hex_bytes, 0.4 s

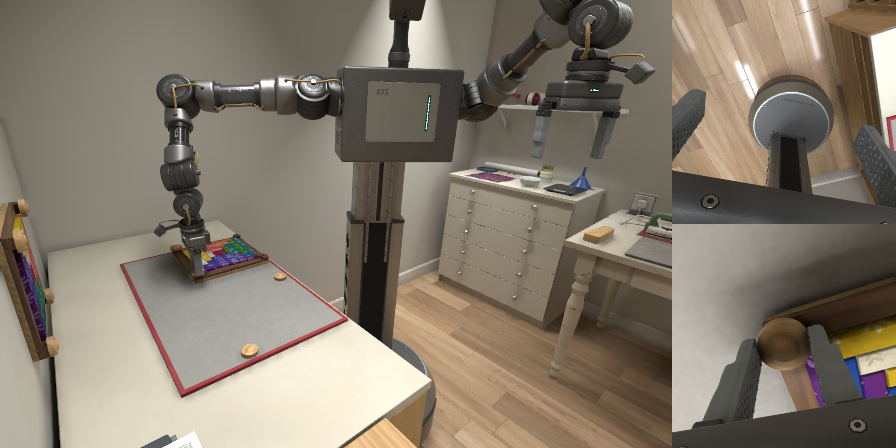R -405 510 958, 0 100 0, -55 0 84, 36. L 432 93 665, 0 100 0, -99 0 -12, 110. Base. Camera 562, 1 35 94, 100 -3 0

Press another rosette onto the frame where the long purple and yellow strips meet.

8008008008067FB7FF86C800800800800800800000800800800
